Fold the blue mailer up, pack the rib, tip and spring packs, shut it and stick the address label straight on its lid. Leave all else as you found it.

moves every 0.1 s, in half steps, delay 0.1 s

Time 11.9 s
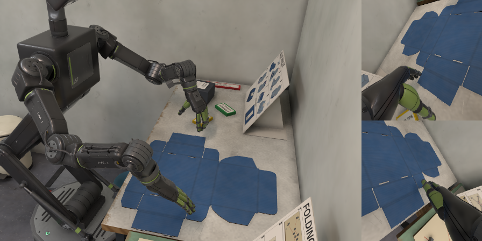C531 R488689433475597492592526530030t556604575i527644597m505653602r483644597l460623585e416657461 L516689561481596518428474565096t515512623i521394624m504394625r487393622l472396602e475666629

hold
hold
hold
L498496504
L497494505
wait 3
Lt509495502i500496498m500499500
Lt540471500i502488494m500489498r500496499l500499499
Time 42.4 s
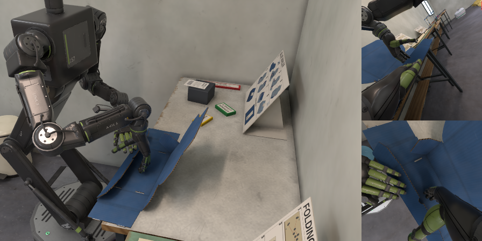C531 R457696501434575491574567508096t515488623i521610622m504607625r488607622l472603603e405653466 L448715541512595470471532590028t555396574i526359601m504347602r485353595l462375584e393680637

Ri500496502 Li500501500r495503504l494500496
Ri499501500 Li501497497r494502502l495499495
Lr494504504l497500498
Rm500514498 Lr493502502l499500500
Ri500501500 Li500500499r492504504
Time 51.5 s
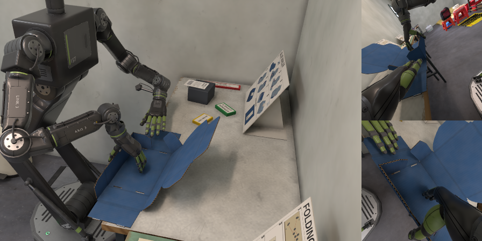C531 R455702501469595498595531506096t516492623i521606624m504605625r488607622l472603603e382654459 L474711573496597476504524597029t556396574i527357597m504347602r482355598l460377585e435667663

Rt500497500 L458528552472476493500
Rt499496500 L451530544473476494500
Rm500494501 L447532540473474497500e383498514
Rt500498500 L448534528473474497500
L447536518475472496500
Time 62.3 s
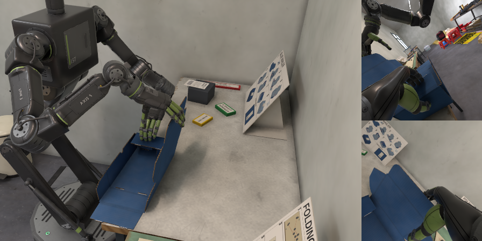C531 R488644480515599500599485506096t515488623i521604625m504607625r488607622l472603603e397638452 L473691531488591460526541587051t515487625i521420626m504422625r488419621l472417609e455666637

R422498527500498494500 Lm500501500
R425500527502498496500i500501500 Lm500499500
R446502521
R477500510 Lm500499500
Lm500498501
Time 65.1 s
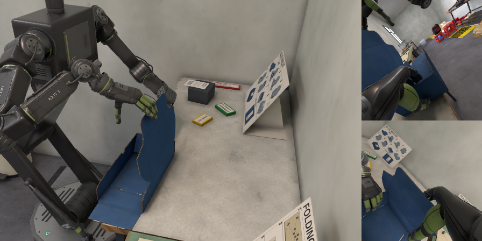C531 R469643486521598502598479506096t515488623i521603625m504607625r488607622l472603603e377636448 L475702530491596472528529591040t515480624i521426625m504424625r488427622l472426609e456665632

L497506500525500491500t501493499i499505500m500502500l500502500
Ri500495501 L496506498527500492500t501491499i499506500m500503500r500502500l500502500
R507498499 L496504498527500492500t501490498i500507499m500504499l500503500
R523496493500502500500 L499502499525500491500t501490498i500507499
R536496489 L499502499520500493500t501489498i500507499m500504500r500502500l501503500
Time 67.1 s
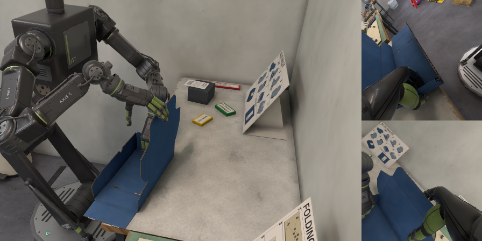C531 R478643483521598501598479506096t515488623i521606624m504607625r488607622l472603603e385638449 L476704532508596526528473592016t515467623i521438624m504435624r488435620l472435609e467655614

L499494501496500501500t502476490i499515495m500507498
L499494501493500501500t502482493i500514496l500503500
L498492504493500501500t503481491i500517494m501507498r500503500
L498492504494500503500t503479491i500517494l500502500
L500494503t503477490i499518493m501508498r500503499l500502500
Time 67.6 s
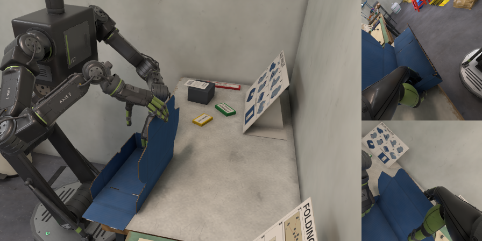C531 R478643483521598501598479506096t515488623i521606624m504607625r488607622l472603603e385638449 L476703532506598521528478593005t515460621i521441624m504439623r487438621l472439609e467656616

Lt503475489i498519493r501504499l500502500
Lt502474487i498520492m500509497l500502500
Lt503472486i498521491m500510496l500503500
hold
Lt502471485r500503499l501503499
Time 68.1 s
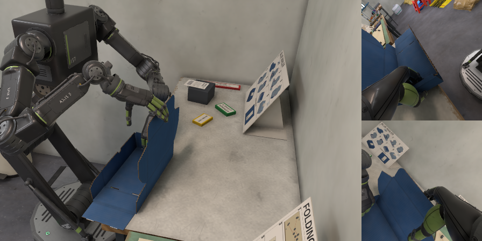C531 R478643483521598501598479506096t515488623i521606624m504607625r488607622l472603603e385638449 L476703532506598520528479594004t516461623i524442625m505441624r488440621l472442610e467656617

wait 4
L498496504
L497496505
hold
hold
Lt502471485m500510495r500503499l501501500
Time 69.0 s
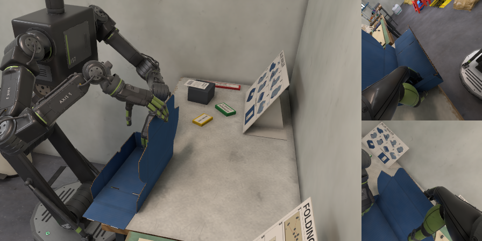C531 R478643483521598501598479506096t515488623i521606624m504607625r488607622l472603603e385638449 L476702533506598520528479594004t516461623i524443625m505441624r488440621l473442609e467656617

hold
R499500499500498500500 L498498510
R497508481500488497500 L495498537
R493516463500478497500 L491498565
R490520456500474497500 L486498577
R491520454500474497500 L487498579
R493520453499476496500 L487500579500500500500
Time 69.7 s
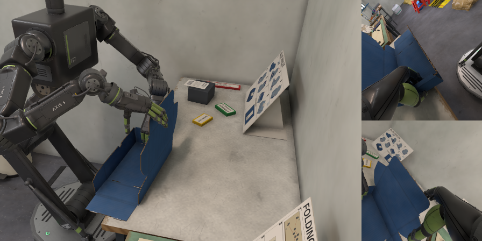C531 R477646476522597505596478519096t515488623i521606624m504607625r488607622l472603603e377635448 L474702544506598520528479594004t516461623i524443625m504441624r488441621l473443609e466657629

R493520453499476496500 L490500573t502472486r500503499l501501499
R491522451500474497500 L493506558
R492520456500476497500 L494508538
R496512474500486497500 L496506520m500510495r501503499l500499500
hold
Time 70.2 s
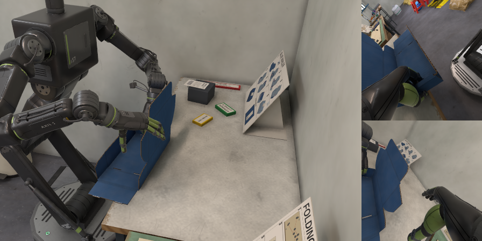C531 R475653463523597511588474540096t515488623i521606624m504607625r488607622l472603603e372634447 L472703560506598520528479594004t516461623i524443625m504442624r488441621l474443608e462657645

hold
hold
hold
hold
hold
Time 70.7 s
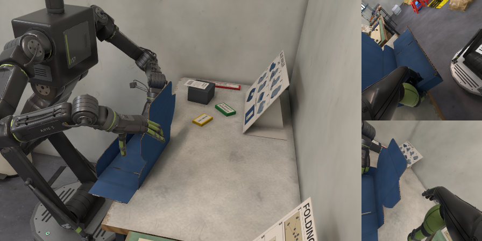C531 R475653462524596512587474542096t515488623i521606624m504607625r488607622l472603603e372635447 L472704560506598520528479594004t516461623i523443625m504442624r488441620l474442609e462657645

hold
L500500503500498500500t501472487i496521491m501511494l499500500
L501500504500490500500
L504500504500484500500
L504500504500488500500
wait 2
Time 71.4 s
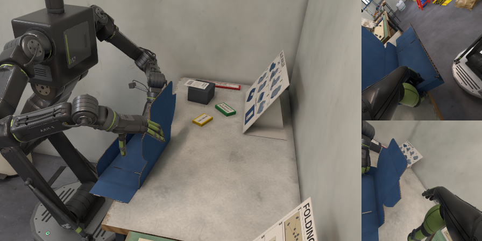C531 R475653462524596512587474542096t515488623i521606624m504607625r488607622l472603603e372635447 L472704561504598520521479596004t516463623i524445625m505442623r488441621l473442609e462657646

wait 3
Rt500509502i500494501m500495500r500495500l500496502 L500502503t501476490i496515493m500508496l501501500
Rt500511502i500491501m500488500r500488500l501492504 L500504503t500490497i498506498m500503499r500501500
Ri500492501m500488500r500489500l500496502 Lt500501500i501499500m500499500r500499500l500499500
R499500501500498500500t500506500i500494500m500495500r500496500l500497501 L501502504499500501500t501503500i502497500m500497500r500497500l500497500
R499516499499494501500t500501500i500499500r500497500 L500490506487504504500i502497500m500496500r500496500
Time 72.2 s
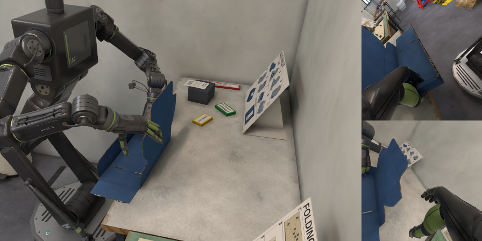C531 R475653462524596512587474542085t515497625i521597625m504596625r488597622l473596607e372635447 L472704561504598520521479596006t515464624i523444625m504442623r488441621l474442609e461657646

R499532496499488501500t500510501i500494501m500498500 L498476507476510506500t500502500l499497500
R497540494499486501500t500501500i500499500m500500499 L498468510468512507500i500499500m500499500r500501500
R498540491499486501500t500510501i500495501m500497500l499503499 L498468510467512508500t500502500i499498500m500502500r500501500l499497500
R498540491499486501500t500496499i500501499m500499500 L500472508466508510500t500502500i498497500m500501501l500497500
R499540493497484500500 L501476507467506511500
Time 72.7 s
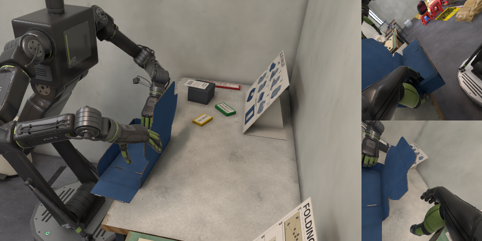C531 R474662461521597513582475551075t515504625i521592626m504595625r488594622l473592608e374638449 L472699561500600499529501596013t516467624i524440625m504439623r488439621l473438609e459656655

R497542494499484501500 L502478509467502511500i498498500m500499501r499499501
R499542493499486501500i500501500 L501480510465500512500m500498501l500499500
R499540493499486501500 L501484510465500512500r499499501
R499540493496486501500 L502486511467500511500t499501501r500499500
R499540493497486503500 L504488513467500511500
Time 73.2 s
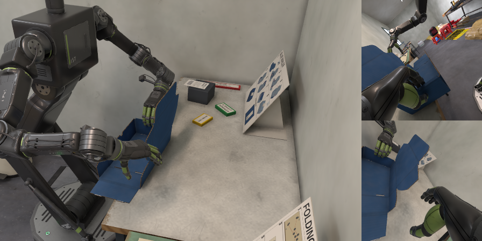C531 R474673458519597516575476562078t515500624i521593625m504593625r488594622l472595607e377643451 L472693562489594468529534590016t516468624i522437625m504438625r487437622l473435609e451657663

R498540491499486501500 L504492513467500511500
R498540491499486501500 L504496513467502511500
R496542493497486503500 L502498514465502512500
R499542493497484503500 L502498514465500512500
R499536493497486500500 L502500514468500510500
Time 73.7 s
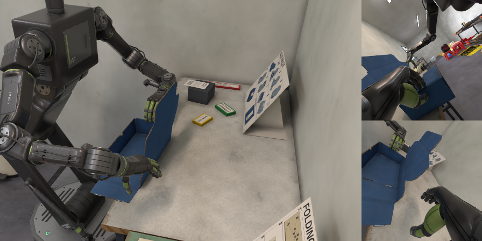C531 R474685456515598516566478572078t515500624i521593625m504593625r488594622l472595607e383646454 L473690564480578441524563574017t515470625i522437625m504437625r488437621l473435609e442662664

R499522499500492500500 L502508509481500506500
L500514503i499500500
R499498501 L497516500
L496520501500500500500e503502497
L497526500
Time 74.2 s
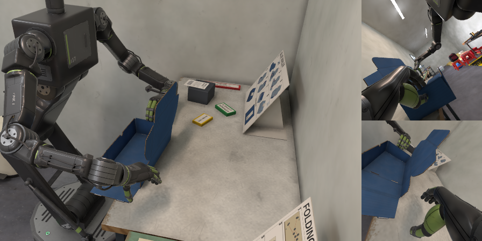C531 R473690455513598517560478577078t515500624i521593625m504593625r488594622l472595607e387647455 L473692565477567429521575563019t515470625i521436625m504436625r488437621l473435609e438666661

L497530500i500503500m499503500
L497528500i500505500m499505500
Li500507499m500508499
Li500510498m500510498r500505499
L496524498i500511498m501511498
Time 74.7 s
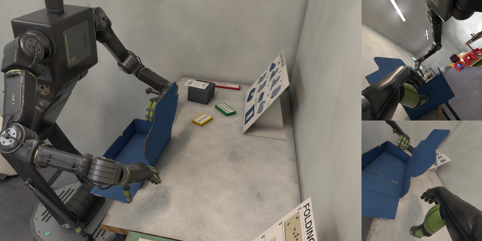C531 R473690455513598517561478577078t515500624i521593625m504593625r488594622l472595607e387647455 L473693565477564427521576561024t515470625i521431627m503431627r487433622l473435609e438667661

Li500512498m500512498r500506499
Li500513497m501513497
Li500513497m501513496r500506498
Li500514497m501514496
R503500500 Li499514496m500514495r500506498
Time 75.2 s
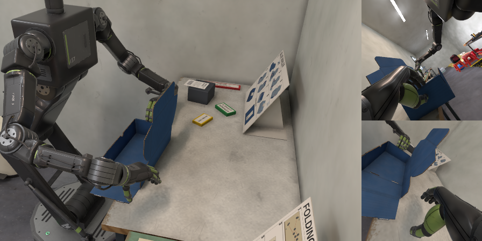C531 R473690455513598517561478577078t515500624i521593625m504593625r488594622l472595607e387647455 L473693565477564427521577561022t515470625i521433626m504433627r487435622l473435609e438667661

R504500499 Li499514496m500514495
R504500499 Li499514496m500514495r501505499
Li499514496m501514495
Li499514496m501514495
Lm501515495
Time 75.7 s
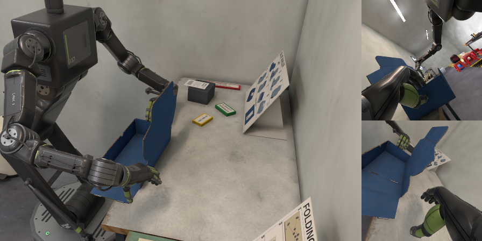C531 R474691455513598517561478577078t515500624i521593625m504593625r488594622l472595607e388647455 L473692565477564427521577561020t515470625i521435626m504435626r487437621l473435609e438667660

Li500515495m500515494
hold
hold
L496498504517500498500t500510500i499503497m501503496r500491500l500489500
L496470501523500496500t500522500i499491499m501494498r500481500l499478500
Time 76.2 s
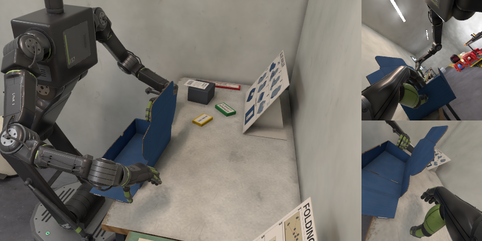C531 R474691455513598517561478577078t515500624i521593625m504593625r488594622l472595607e388647455 L473692564477564427521577561018t515470625i522437625m503436625r488438621l473435609e438667661

L495450488529498493500t500526500i500476501m501481500r500472501l499478500
L492444473533496492500i500473502m500476502r500480500l501487500
L489458464534494490500i500482501m500481502r500488500l501496500
L491476460534490493500i500492500m500488501l501498499
L494488457533486495500l499497499
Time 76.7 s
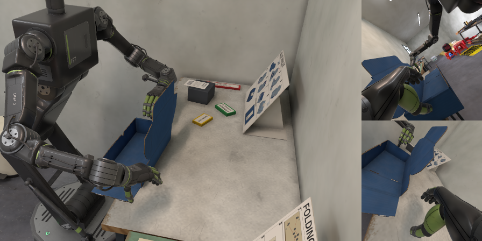C531 R474691455513598517561478577078t515500624i521593625m504593625r488594622l472595607e387647455 L472683560483583446523556579067t514496625i521413625m504416625r488411622l473411609e447658665

L495496456530484495500l499497499
L494500454530484495500
L494502454531484496500
L495502453533482495500
L495504453533482495500
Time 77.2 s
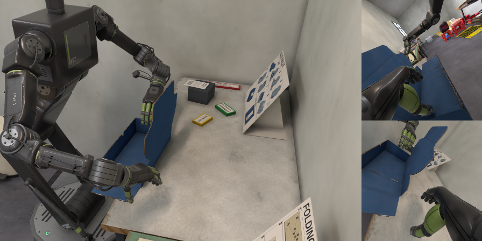C531 R474691455513598517561478577078t515500624i521593625m504593625r488594622l472595607e387647455 L472683549492596472513529595072t514497625i521410625m504410625r488409622l472408608e459655655

L495504453531482496500
L498508456530484495500
L498522462527486494500
L497536470520488495500
L497548484511494498500
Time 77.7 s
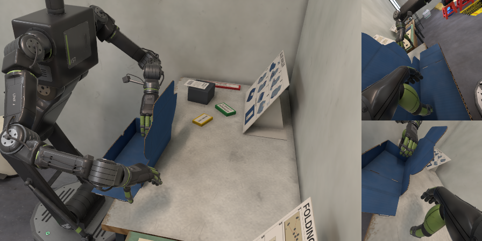C531 R474691455513598517561478577078t515500624i521593625m504593625r488594622l472595607e387647455 L472687537499600500499500600072t515497625i521410625m504410625r488409622l472408608e467655634

L497554497
L498552504
L498546504
L499542501
L500540500
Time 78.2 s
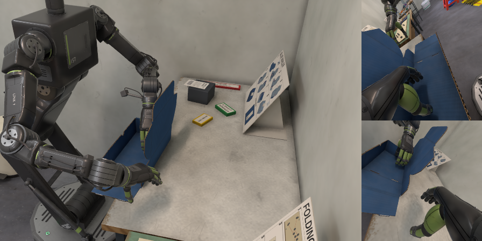C531 R474691455513598517561478577078t515500624i521593625m504593625r488594622l472595607e387647455 L471700535500600506496494600072t515497625i521410625m504410625r488409622l472408608e464659631

L499536501
L497528503
L498526507i500498500
L498526507i500497500m500497501
Li500496500
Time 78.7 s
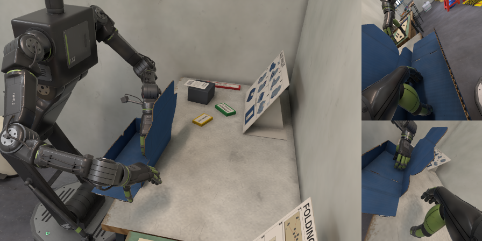C531 R474691455513598517561478577078t515500624i521593625m504593625r488594622l472595607e388647455 L471706534500600502497498600070t515497625i521412625m504412625r488409622l472408608e462661632

Lm499496501
R501502504 Li500495500m499495501
R506520527499498501500 Lt501499499i500494500m499494501
R508542554499494501500
R504552567500494500500 Li500493500m500493501
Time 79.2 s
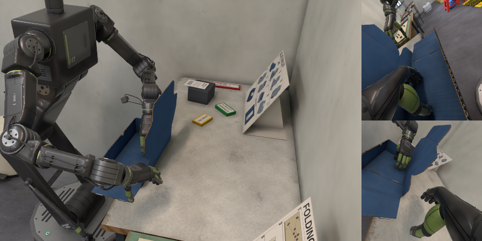C531 R474694459513598517560479577078t515500624i521593625m504593625r488594622l472595607e388648456 L471706534500600501497499600069t515497624i521413625m504412625r488409622l472408608e461661632

R494546562501494499500 Li500493500
R463530549 Li500492501m500492502
R436514536500502500500 Lt500500501
R428502540500508500500e406490488 Li500492500
R435498553501512499500 Li500491499
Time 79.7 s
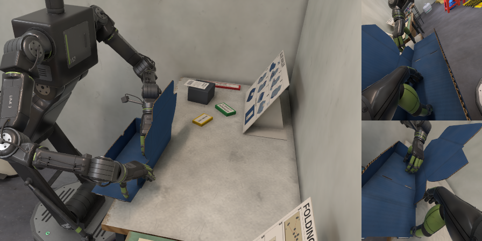C531 R465702472513598517559479578078t515500624i521593625m504593625r488594622l472595607e378654459 L471705535500600501497499600071t515497624i521412627m504410626r488409622l472408608e461661632

R447498567503520497500 Li500491498m499494501
R459496574506526497500i501500500
R475496577509530495500 Li500491498
R490494573509534492500 Lt500495500i500502500m500499501
R505494568508536490500i501501500 Lt500487500i500510501m500501501
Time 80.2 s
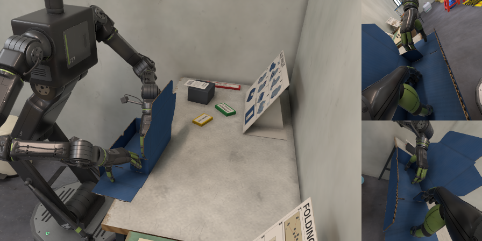C531 R454702490520597516574475562078t515500624i521592625m504593625r488594622l472595607e356651459 L471706534501600501497499600076t515498625i521403625m504411624r488409622l472408608e461661632

R516494563506536492500 Lt501479500i500514502m500504501
R524494559506534492500 Lt501481500i500512501m500503501
R533494554505536490500 Lt501489500i500510501m500501501
R544494543503538492500i499500500 Lt501496500i500508501m500500501
R552496531503536495500 Lt500501500i500507501m500499501
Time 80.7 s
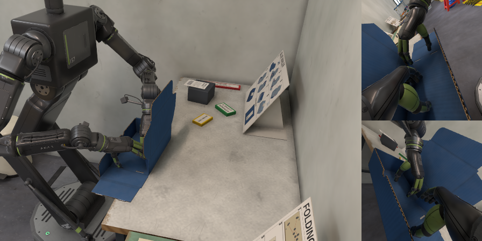C531 R460701506532594512588466532078t515500624i522593625m504593625r488594622l472595607e350663474 L471706534501600502497498600063t515488625i521407625m504413624r488409622l472408608e462661631

R537498518500522497500 Lt500502500i500506500m500498501
R515500505r500503500 Lt500504500i500505500
Lt500505500
Rr499507499 Lt500506500i500503500
Rr499508499 Lm500497501
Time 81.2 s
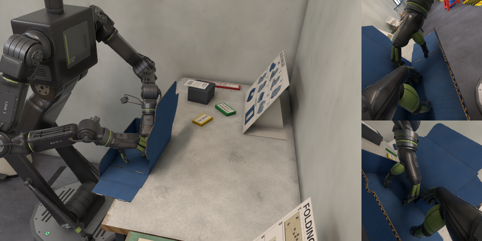C531 R466700509536593508591463520078t515500624i521593625m504593625r488589622l473594607e353674490 L471706534501600502497498600063t515489625i521408625m504413624r488409622l472408608e462661631

Rr499509499l500501499
R500496497498498504500r499509499 Lt500506500
R481478479496492514500r498510499 Lt500507500
R460456461492484524500r498510499l499502499e504464424
R441446456489478529500e498444405 Le501498501
R431446460489474529500r500502500e492430402
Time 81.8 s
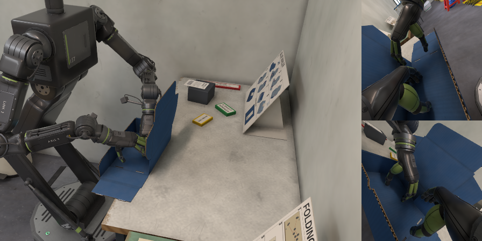C531 R462696505527596507593472525078t515500624i521593625m504593625r487598621l473592608e354670483 L471706534501600502497498600064t515490625i521408625m504413624r488409622l472408608e462661631

R421452463490472525500r501495501e472416409
R411462470492472521500r501494501e449412428
R402478481495474512500e424412458
R397494490498476507500r500497500e406424491
R394502496498476504500e400436520
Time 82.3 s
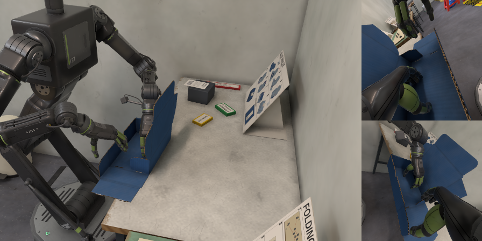C531 R439685495508600504588491546078t515500624i521593625m504593625r487595622l473591608e343650464 L471706534500600502497498600066t515491625i521408625m504413624r488409622l472408608e462660631

R400508499499478501500
R419530506500484500500
R447552513503488497500
R482568513503494495500
R514568509505498493500
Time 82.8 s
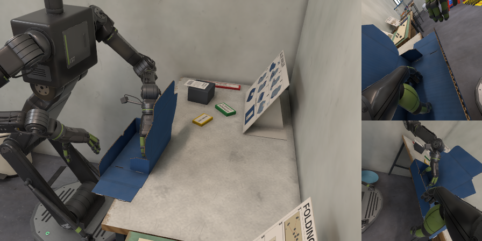C531 R416691496508599506580490560078t515500624i521593625m504593625r487594622l473591608e320640475 L471706534501600502496498600066t515492625i521408625m504413624r488409622l472408608e462660631

R543544491
R562516474
R577500471498500504500l499502499
R582496480497500505500r500501500l499504499e583534460
R581494503494500508500e586540473
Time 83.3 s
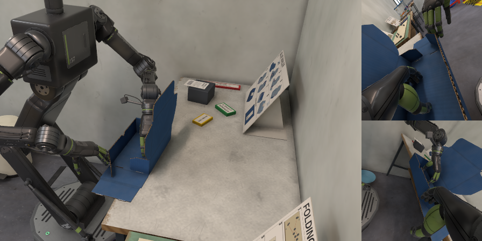C531 R427701493510599508579487560078t515500624i521593625m504593625r487593622l473591608e331648470 L471706534501600502496498600067t515492625i521408625m504413624r488409622l472408608e462660631

R571494528492500510500e586544485
R544492555489500512500e571540498
R515490573488502516500i501502500e552538513
R482488576489506515500e523530522
R461490565491510514500
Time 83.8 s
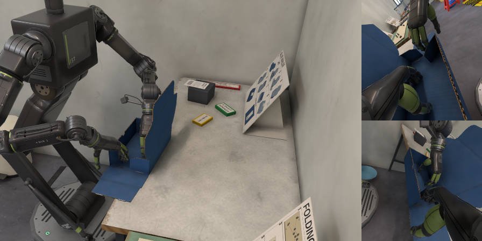C531 R441700502499600500579501561078t515500624i520592626m504593625r487594622l473593608e351658468 L471706534500600502497498600067t515492625i521408625m504413624r488409622l472408608e462660631

R468496539494508508500
hold
hold
Ri503499500
hold
